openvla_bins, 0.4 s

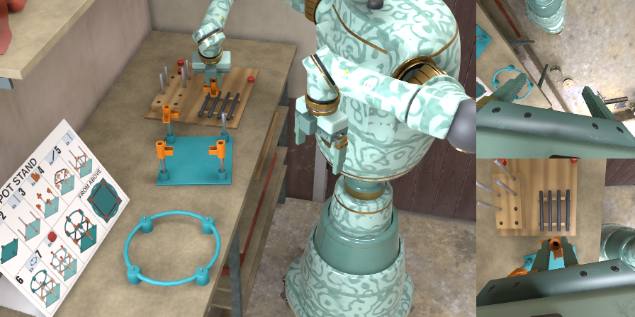R -74 -236 1856, 3 48 87, 100 -1 -4, 23. L 171 -12 1292, 3 75 66, 57 53 -63, 110. Base. Camera 1228, -4 -75 -66

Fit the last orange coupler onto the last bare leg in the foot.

135 168 84 128 128 128 0 128 128 128 128 128 128 255 128 128 128
